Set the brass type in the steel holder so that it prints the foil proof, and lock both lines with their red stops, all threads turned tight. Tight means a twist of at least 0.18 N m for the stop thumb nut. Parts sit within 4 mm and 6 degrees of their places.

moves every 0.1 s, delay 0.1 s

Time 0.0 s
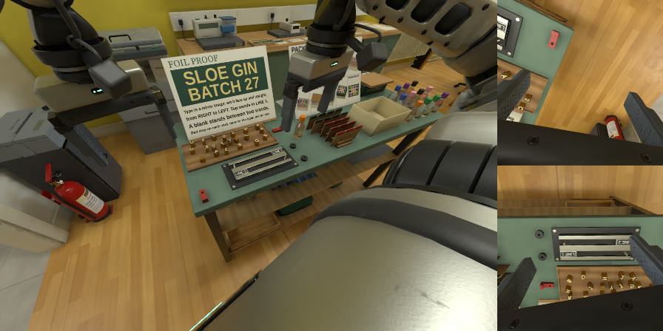C549 R532553332500600500420500440110e598521317 L451553307500600500420500440110e406509252 E463549

hold
B498500497
B493500488
B486500476
R502500499 B479501464
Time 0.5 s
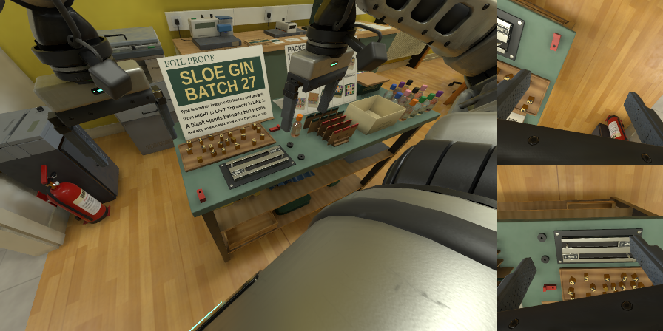C549 R534554330500600500419500441110e599523316 L452554307500600500419500441110e406510251 E463549

B473501453
L501500500 B468502444
B464502437
R501499499 B461502431
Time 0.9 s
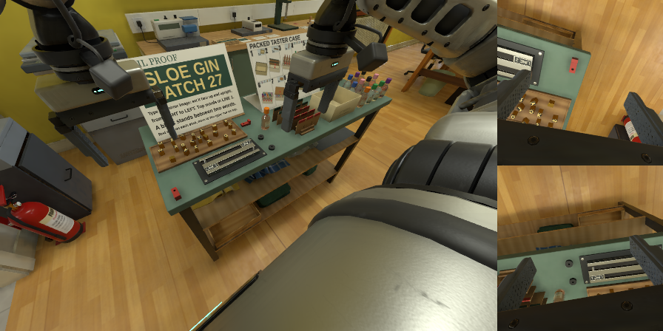C549 R539551331500600500418500442110e601520318 L457551309500600500418500442110e408507255 E463549

L501499500 B459503427
B457503424
B457503424
L500500499 B458503426
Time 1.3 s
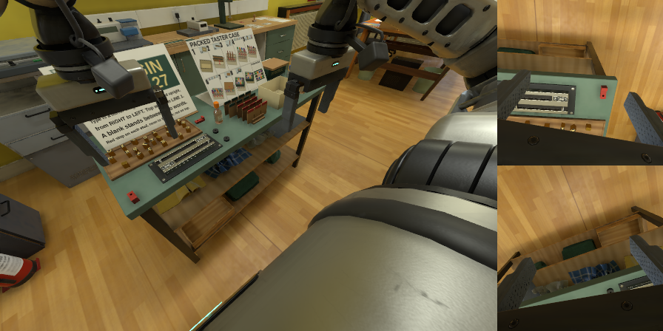C549 R536553327500600500419500442110e598522315 L455553305500600500419500442110e406509250 E463549

B460503430
B463502435
B468502442
B473502451
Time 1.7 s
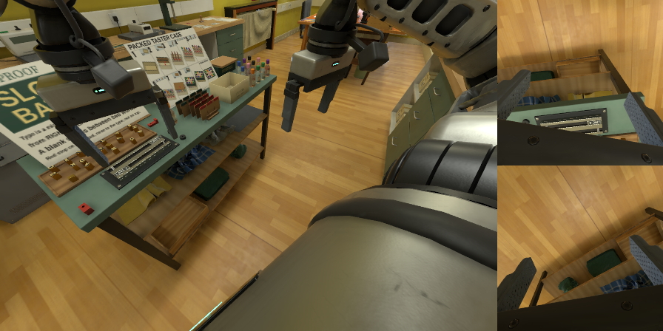C549 R534552327500600500419500442110e597521314 L453552305500600500419500442110e404508250 E463549

B478501462
L498500500 B484500473
R499501501 B491500484
R498501501 L498501500 B499500493
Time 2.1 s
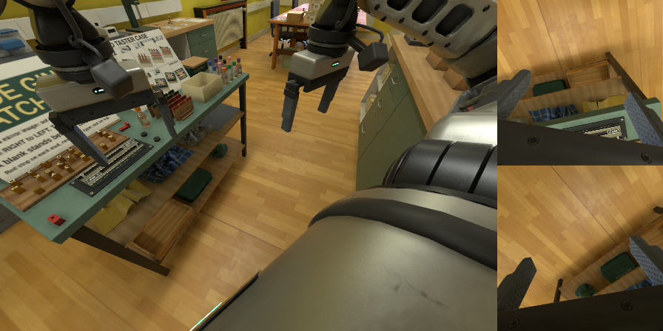C549 R532553331500600500420500440110e597522318 L451553308500600500420500440110e405509253 E463549

R498500501 L498501500 B507500494
B516500488
B524499479
B532499470
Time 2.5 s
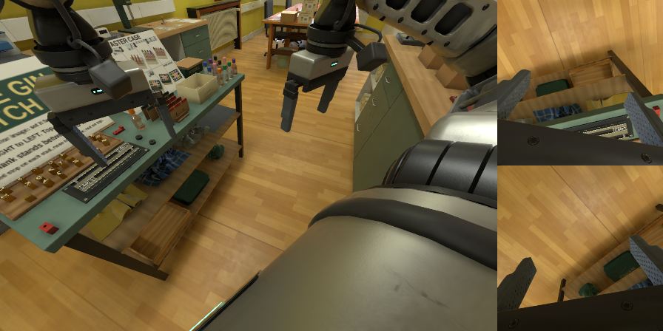C549 R531552332500600500420500440110e598521317 L450552309500600500420500440110e405508252 E463549

B540499463
L500500501 B547498457
B554497452
R501501501 B559497448
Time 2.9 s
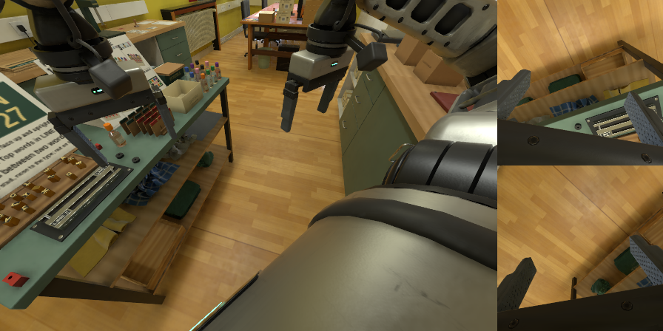C549 R532556333500600500419500442110e599525316 L451556311500600500419500442110e405512253 E463549

B563497444
B565497441
L501500501 B567496439
R501500500 B568496438
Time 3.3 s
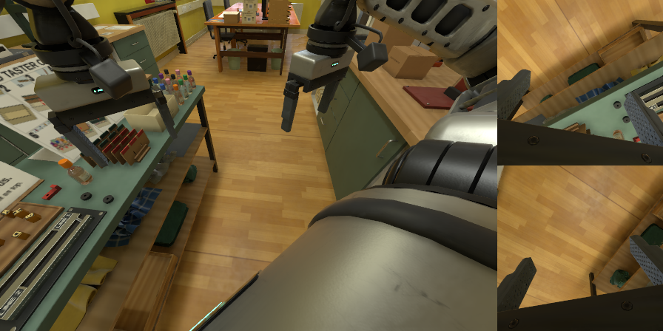C549 R532555333500600500418500442110e598524316 L450554312500600500418500442110e405511253 E463549

B568496439
B566496440
B563496443
B560497447
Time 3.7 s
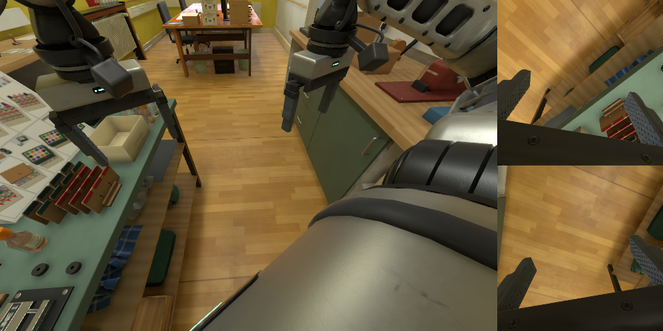C549 R537551334500600500419500442110e603520317 L455551312500600500419500442110e410507253 E463549

R500500500 B555498451
B548498456
L500500499 B541498462
B534499469
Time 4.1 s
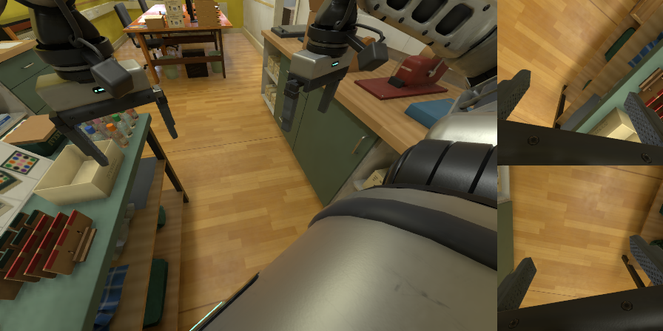C549 R530555330500600500419500442110e596524313 L448555309500600500419500442110e402511251 E463549

B527500476
B518500484
R499500499 L500499498 B509500492
hold
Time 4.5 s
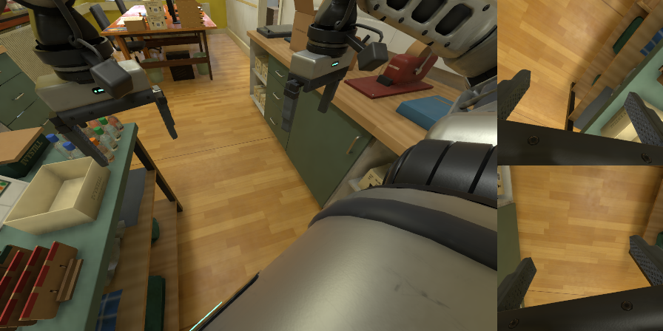C549 R534552331500600500420500440110e601521315 L453552307500600500420500440110e408508251 E463549

L500499499
hold
hold
hold
B500500503
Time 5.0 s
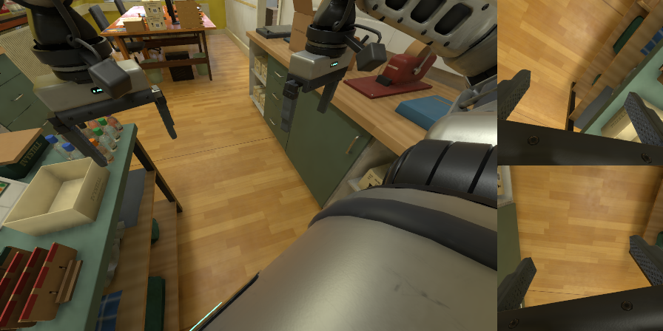C549 R534552330500600500420500440110e600520316 L453551306500600500420500440110e408508251 E463549

B500500511
B500500521
R499500500 B500500532
L499500499 B500500542
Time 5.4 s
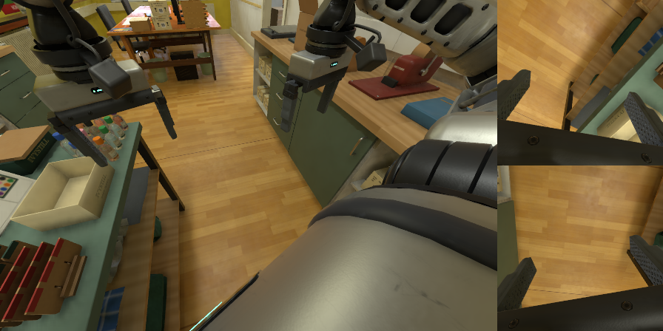C549 R533552331500600500421500439110e599520317 L452551306500600500421500439110e407508250 E463549

R499500500 B500500551
B500500558
B500500565
B500500570
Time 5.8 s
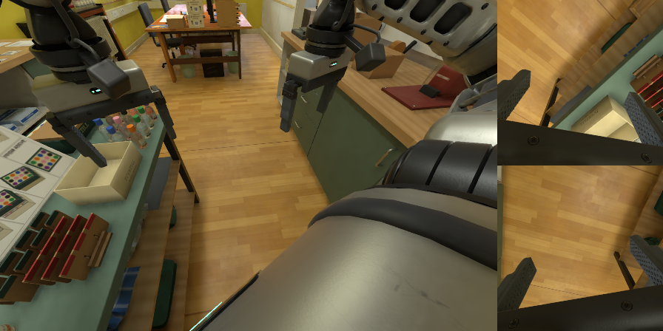C549 R529554330500600500421500438110e596522317 L449553304500600500421500438110e405510248 E463549

L499500500 B500500574
R499500500 B500500577
B500500579
B500500578
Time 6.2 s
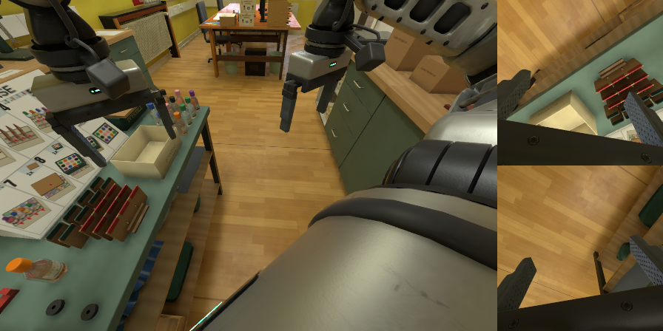C549 R527550330500600500422500437110e595518318 L447549303500600500422500437110e404506246 E463549

B500500576
B500500572
B500500567
B500500562
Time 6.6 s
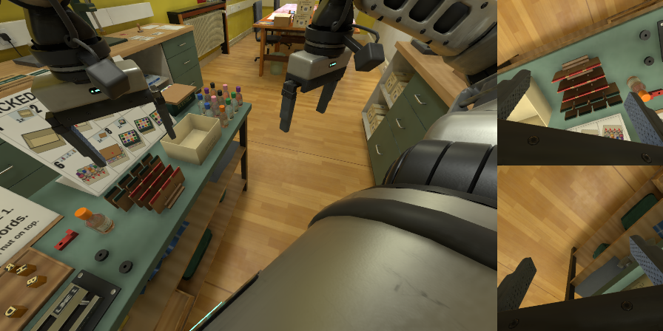C548 R530553333500600500421500438110e597521320 L450553307500600500421500438110e406509251 E463549

R501500500 B500500555
B500500546
L501500500 B500500536
B500500526
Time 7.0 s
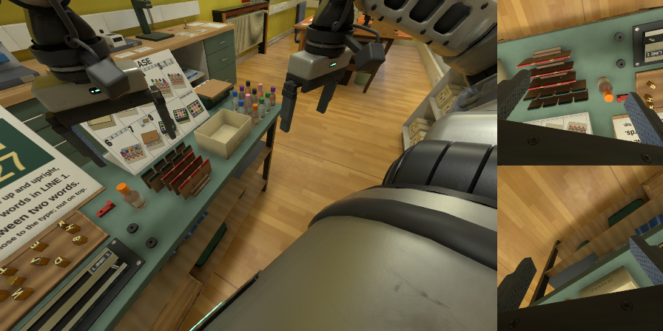C549 R532555330500600500421500439110e599523317 L451555305500600500421500439110e406511250 E463549

R501500500 B500500516
L501500501
R501500500
hold
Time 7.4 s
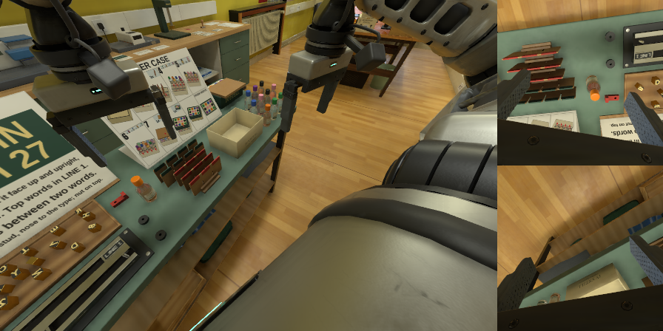C549 R529551328500600500420500440110e595519314 L448550305500600500420500440110e402507250 E463549

hold
hold
E509500
E530501
E562503
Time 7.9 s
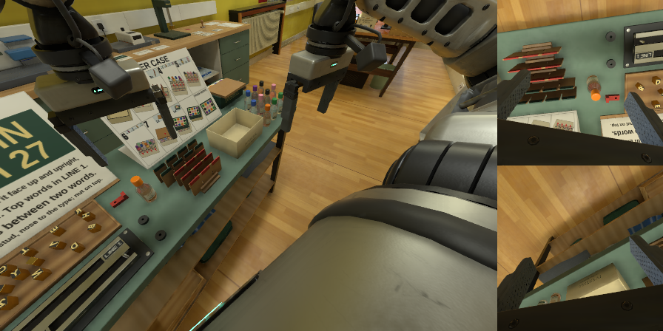C549 R529551328500600500420500440110e595519313 L448550305500600500420500440110e402507250 E464549

E594504
E622506
E640506
E647507
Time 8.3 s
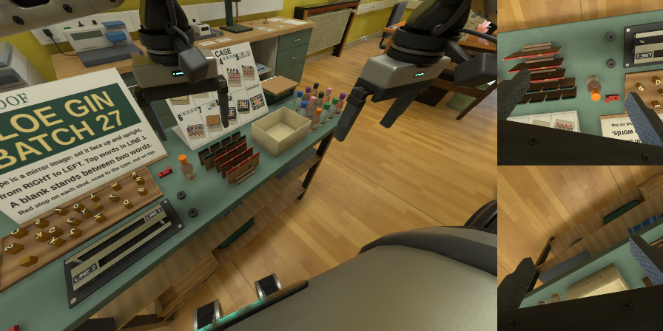C549 R558551319500600500406500465110e618519286 L474551319500600500406500465110e415507278 E484550

E641506
E624506
E597504
E562503
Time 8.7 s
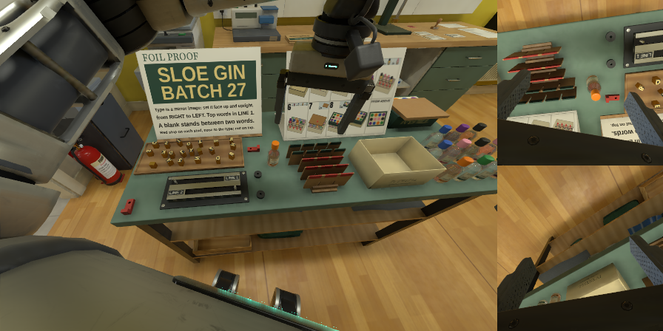C551 R597552268500600500404500527110e627520207 L529552318500600500404500527110e458508320 E519551

hold
hold
hold
hold
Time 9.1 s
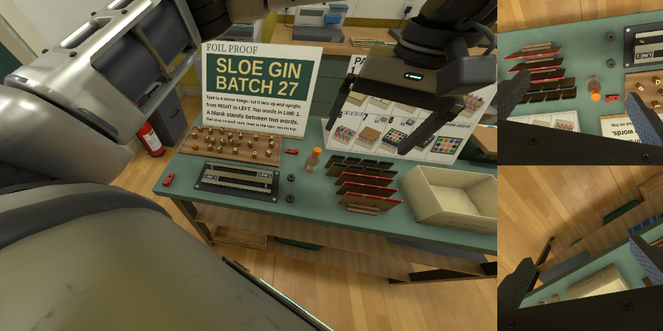C553 R604551232500600500416500553110e614519165 L553551299500600500416500553110e486507322 E531552

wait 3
L499500501
L496501503499501500500
L491501507498502499500
L485502512497502499500e483511510
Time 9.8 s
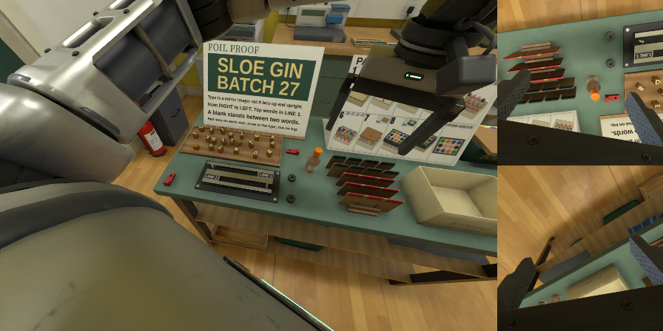C553 R604551231500600500416500554110e614519164 L553551300500600499416500555110e485507323 E531552

L479503516497503499500e476517513
L473505520497504498500e469519514
L467506523497504498500e464519513
L462508524497504498500e459521511
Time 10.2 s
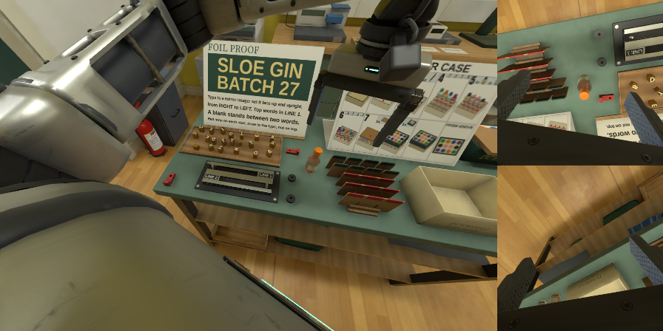C553 R604551231500600500416500554110e614519164 L544552307502600495419505558110e475513328 E531552

L457510524498504498500e455523508
L453511524500503498500e452523504
L451511522501503499500e451521500
Re501499500 L450511519501503500500e452519496
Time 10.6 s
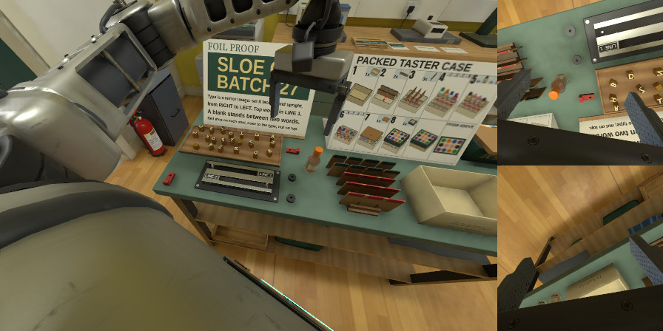C553 R604550231500600500416500554110e614519164 L526555318506600492423509563110e455523332 E531552

L450510516502502501500e453516492
Re499498499 L452510513503502502500e457512489
L456508510504502503500e464510488
L462506506503501503500
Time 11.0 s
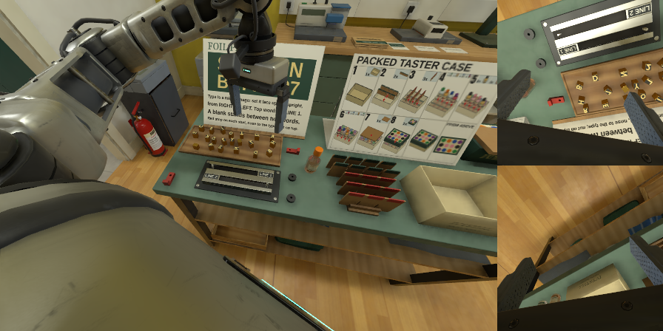C553 R604550231500600500416500554110e614519164 L504560325505600495425507566110e434530329 E532552

L469506504502500503500
L478503503502500503500
L486501501502501502500
L494501500
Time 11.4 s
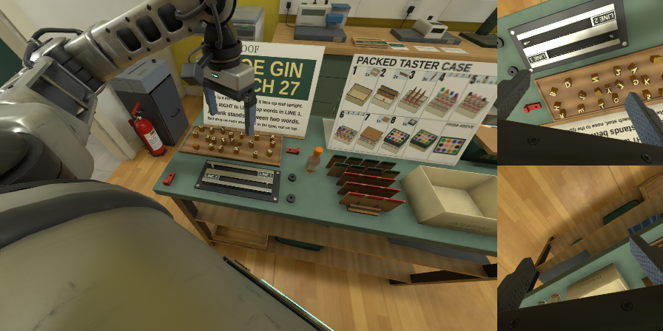C553 R604550231500600500416500554110e614519164 L490562328501600499426501567110e422531325 E531552

L499501500500500501500
hold
hold
L492505509500497500460
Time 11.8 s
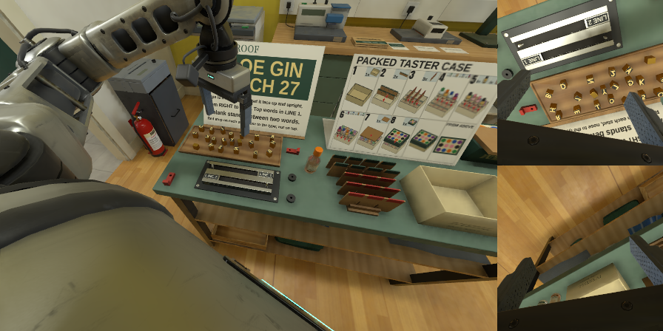C553 R604550231500600500416500554110e614519164 L489563328500600500426500567110e421531324 E531552

L482512519500493500460e481497489
L472520529500489499460
L466526536500486499460
L463529539500484500471
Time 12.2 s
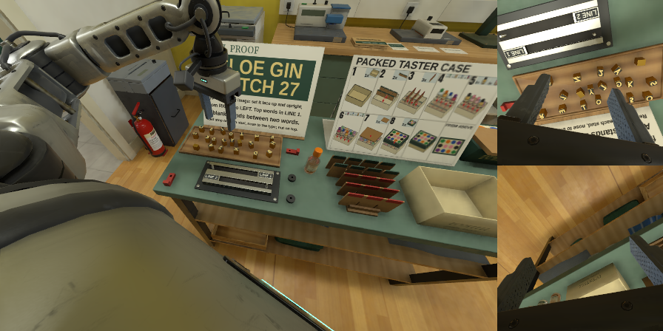C553 R604551231500600500416500554110e614519164 L482568336500600500420500560054e414531320 E531552

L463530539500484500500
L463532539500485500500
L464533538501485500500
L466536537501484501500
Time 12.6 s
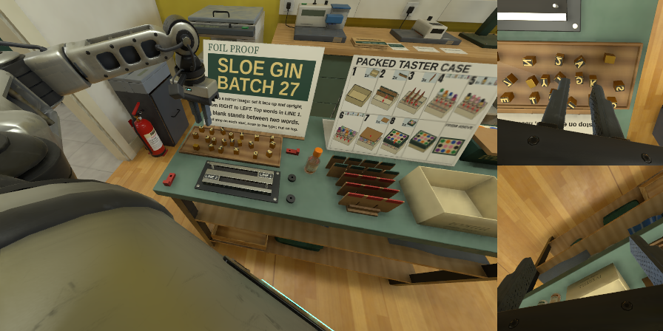C553 R604551231500600500416500554110e614519164 L466582353501600499408501539025e406532314 E531552

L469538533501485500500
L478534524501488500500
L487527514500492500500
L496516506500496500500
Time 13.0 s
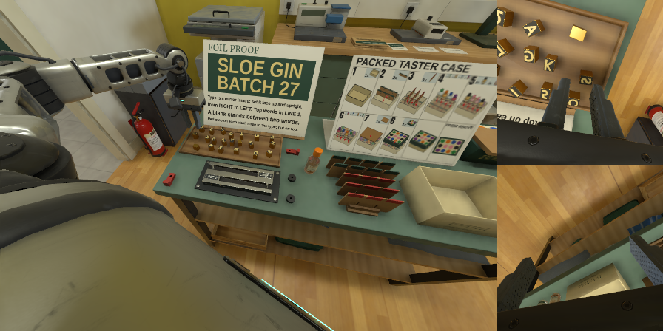C553 R604551231500600500416500554110e614519164 L453598367500600500402500518025e405535313 E531552

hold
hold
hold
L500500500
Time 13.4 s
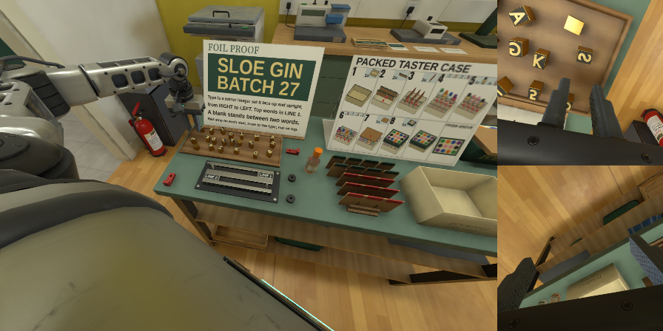C553 R604551231500600500416500554110e614519164 L452602369500600500401500515025e406536314 E531552

hold
L500499500
L500496500
L500496496
L500500490
L499503485
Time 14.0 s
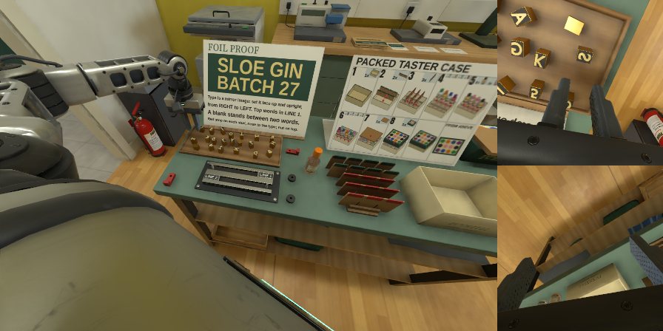C553 R604551231500600500416500554110e614519164 L452600368500600500401500515025e406536313 E531552

L499503483
L500502487
hold
hold
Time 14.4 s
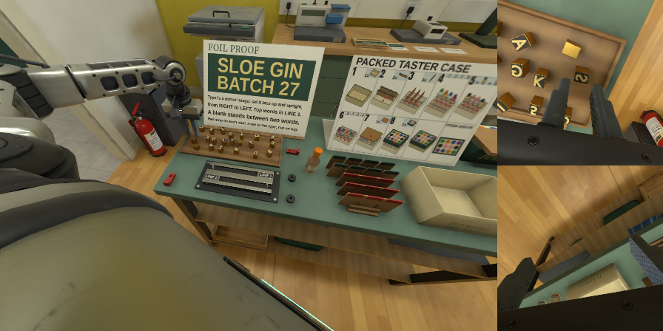C553 R604551231500600500416500554110e614519164 L451602362500600500401500515025e402534310 E531552

hold
L500504500500501500500
L500510499
L500515500500501500500
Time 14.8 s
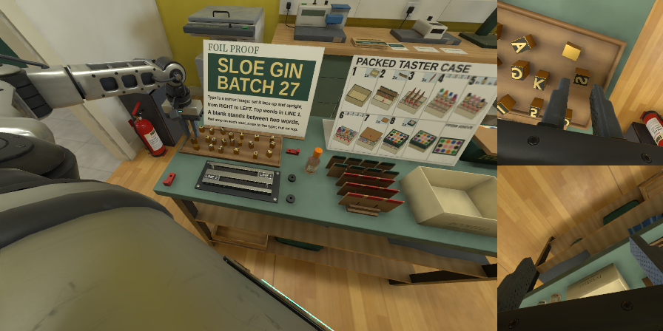C553 R604551231500600500416500554110e614519164 L451602362500600500401500515025e402534310 E531552

L500516500
L500510500
L500503500
hold
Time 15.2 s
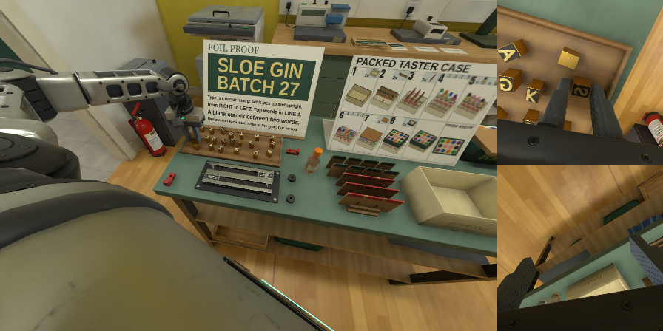C553 R604551231500600500416500554110e614519164 L451608361500600500401500516025e403536311 E531552

hold
L500500500500500500490
hold
hold
hold
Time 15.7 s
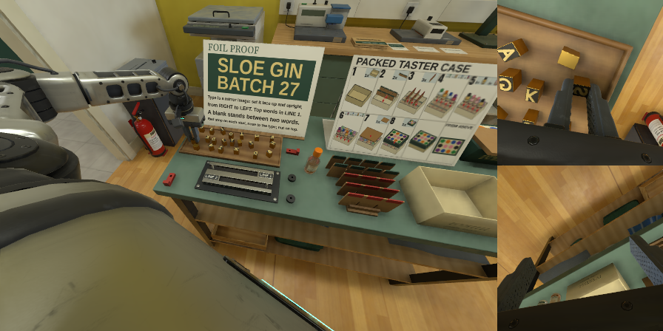C553 R604551231500600500416500554110e614519164 L451608361500600500401500516017e403536311 E531552

L500492500
L500477500
L506471496500496500500
L516478488500488500500
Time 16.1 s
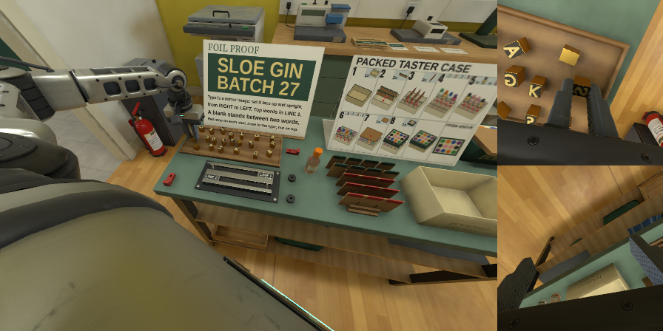C553 R604551231500600500416500554110e614519164 L451604361500600500401500516018e402535310 E531552

L529487479500477500500
L541493470500467500500
L548496465500462500500
L550498464499460500500
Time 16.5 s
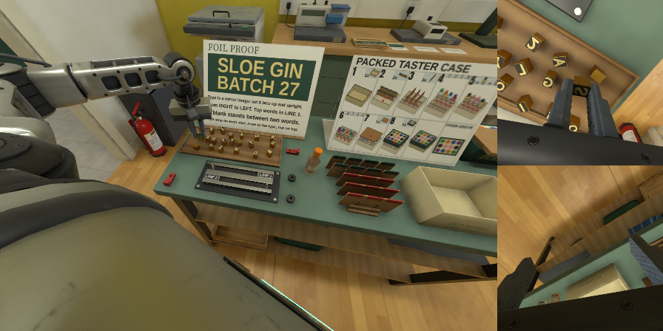C553 R604551231500600500416500554110e614519164 L463597352500600500401500484018e404535312 E531552

L550500464499460500500
L550500464500460500500e530513520
L550500464500459499500
L550501464500459499500
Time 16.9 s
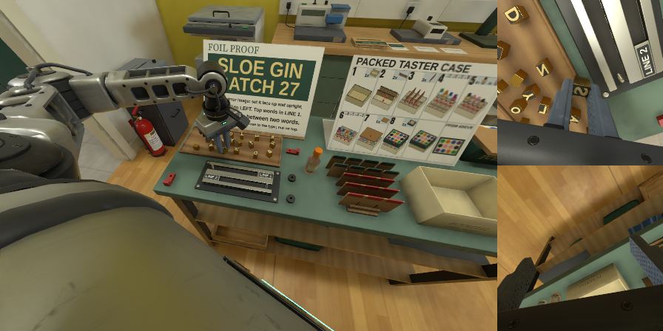C553 R604551231500600500416500554110e614519164 L485596336500600500428500431018e415541319 E531552

L544503467499464500500
L534505475499472500500
L521505485500482499500
L508503494
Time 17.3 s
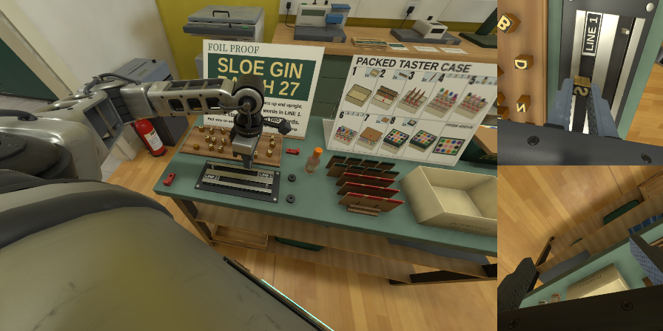C553 R604551231500600500416500554110e614519164 L503597322500600500472500404018e432548326 E531552

L502500498
hold
hold
hold
L500507501
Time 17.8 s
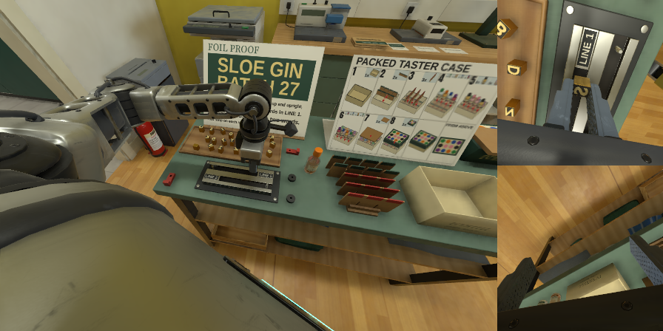C553 R604551231500600500416500554110e614519164 L506598320501600500478500402018e434549326 E531552

L501513501
L501514501
L501511500
L501509500
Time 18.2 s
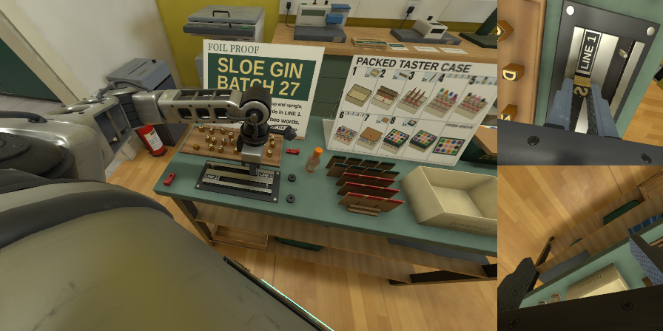C553 R604551231500600500416500554110e614519164 L506602320501600500478500402018e434551325 E531552

L501507500
L501504500
hold
hold
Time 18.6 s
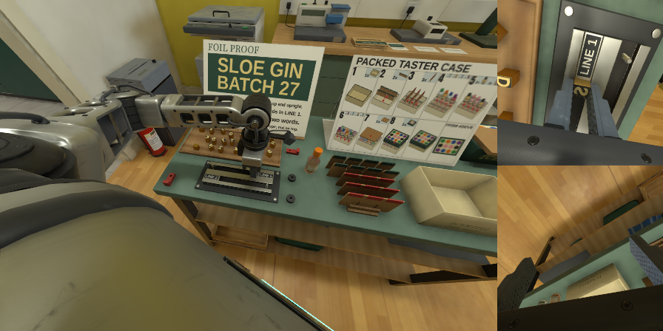C553 R604551232500600500416500554110e614519164 L506605320501600500478500402018e434552325 E531552

L500500500500500500507
hold
hold
hold
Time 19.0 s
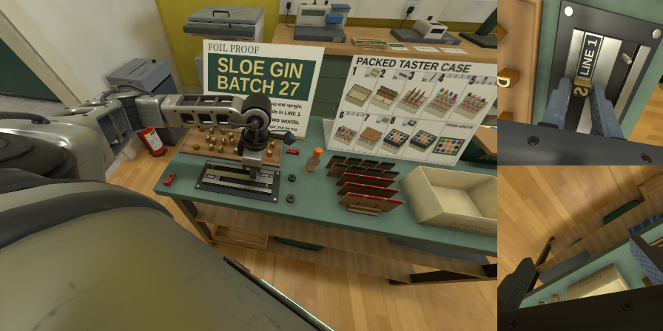C553 R604551231500600500416500554110e614519164 L506605320500600500478500402025e434552325 E531552

L500498500
L500490500
L499483502500501500504
L494484507500511501500
L489488514500525500500e489485501
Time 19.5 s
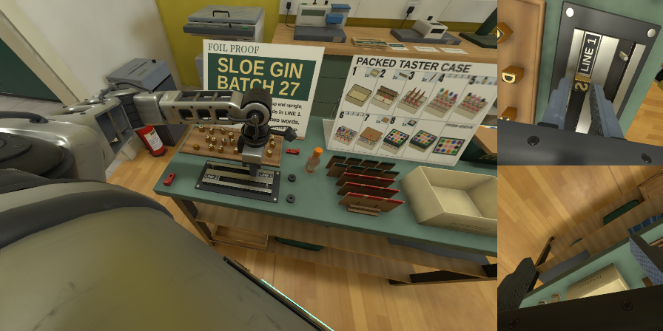C553 R604551231500600500416500554110e614519164 L506601320501600500478500403029e434551325 E531552

L483493522500538500500e483482499
L479497528500547500500e480485496
L477499530500551500500e482487495
L476500530500552500500
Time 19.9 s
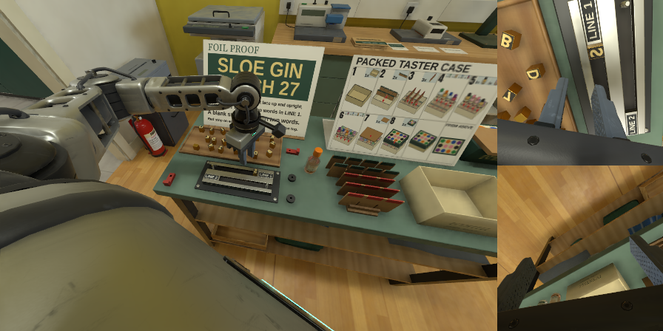C553 R604551231500600500416500554110e614519164 L500598330501600500431501427029e427544325 E531552

L477499531500552500500
L477500530500552500500
L477501530501552500500
L477502530501552500500
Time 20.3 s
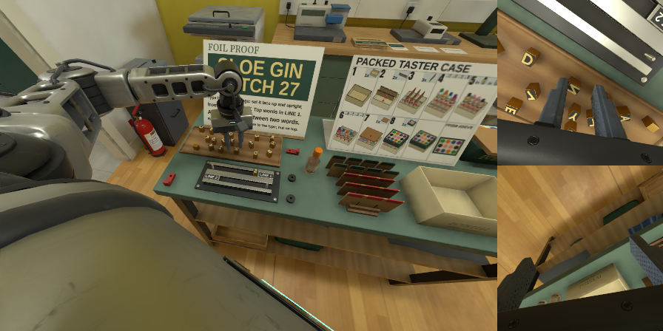C553 R604551231500600500416500554110e614519164 L490598343501600499400501497029e420540323 E532552

L478504528501549500500
L482509523500540500500
L487511516500529501500
L494507508501515501500
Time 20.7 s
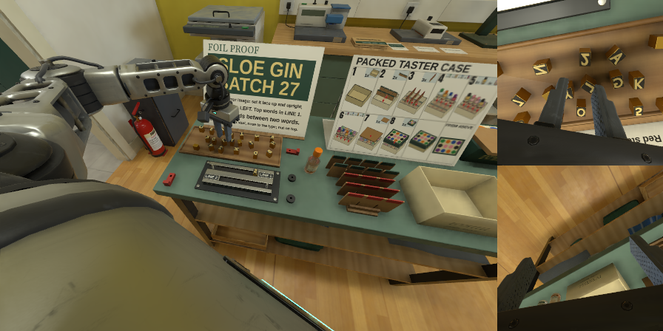C553 R604551231500600500416500554110e614519164 L481600355501600499422501563029e417539321 E531552

hold
L500500500
L500500500500500500500
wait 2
L500502500500503500496
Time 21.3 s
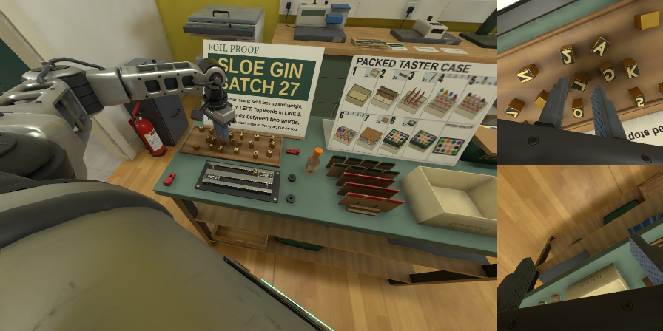C553 R604551231500600500416500554110e614519164 L479602357500600500431500573029e417539321 E531552

L500504500500505500500
L500506500500504500500
L500507500
L500511500
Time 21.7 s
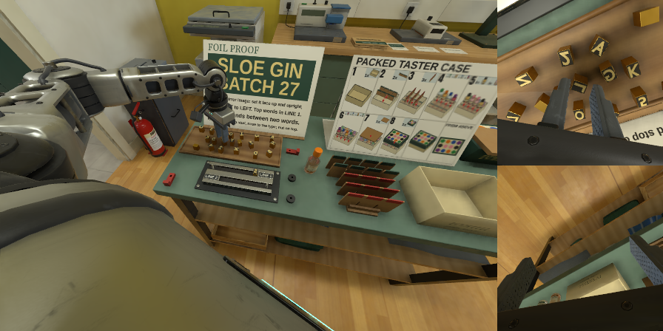C553 R604551231500600500416500554110e614519164 L479603358500600500435500576025e417540321 E531552

L501514500
L501510500
hold
hold
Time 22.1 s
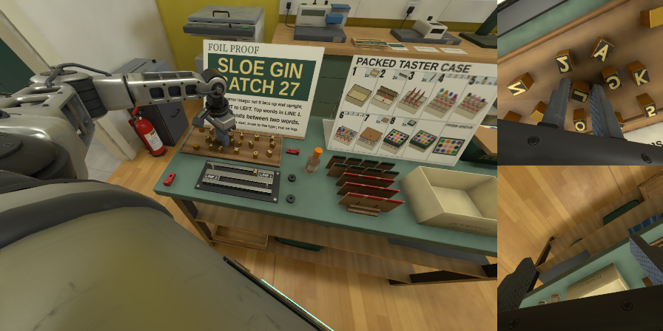C553 R604551231500600500416500554110e614519164 L479608357500600500435500576025e418541321 E531552

hold
L500500500500500500490
hold
hold
hold
